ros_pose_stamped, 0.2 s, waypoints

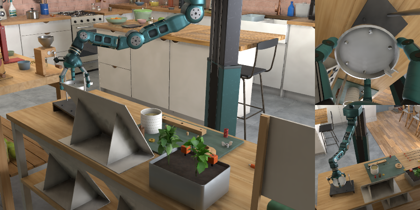R 721 31 172, 0 0 -100, -85 -52 1, 131, tips 0 -75 153, 64 37 153, -64 37 153. Base. Camera 778 1880 713, -24 -91 -34, -97 26 0
pose: {position: {x: 0.7206, y: 0.0308, z: 0.1720}, orientation: {x: 0.873, y: -0.488, z: -0.001, w: 0.002}}
gripper: {position: 0.1313}
thumb: {thumb_x: 0.0000, thumb_y: -0.0750, thumb_z: 0.1528}
index: {index_x: 0.0636, index_y: 0.0367, index_z: 0.1529}
middle: {middle_x: -0.0636, middle_y: 0.0367, middle_z: 0.1525}
base: {forward: 0.0000, left: 0.0000, turn_left: 0.000}

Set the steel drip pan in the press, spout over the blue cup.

pose: {position: {x: 0.7207, y: 0.0308, z: 0.1609}, orientation: {x: 0.873, y: -0.487, z: -0.001, w: 0.002}}
gripper: {position: 0.1163}
thumb: {thumb_x: 0.0000, thumb_y: -0.0600, thumb_z: 0.1547}
index: {index_x: 0.0426, index_y: 0.0287, index_z: 0.1549}
middle: {middle_x: -0.0396, middle_y: 0.0267, middle_z: 0.1545}
base: {forward: 0.0002, left: 0.0000, turn_left: 0.000}
